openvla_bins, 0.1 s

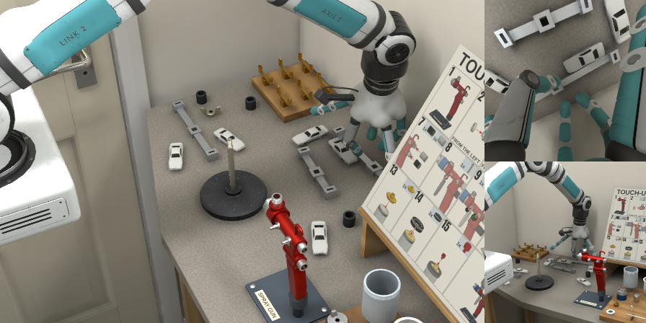R 235 -33 1496, -2 66 75, 81 -43 39, 33, tips 0 -25 147, 113 -37 129, 15 20 146, -14 20 147, -113 -37 129. Base. Camera 1030, -4 -75 -66

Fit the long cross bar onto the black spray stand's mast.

131 131 128 126 132 131 54 128 128 128 128 128 128 128 128 128 128 128 128 128 128 128 128 128 128
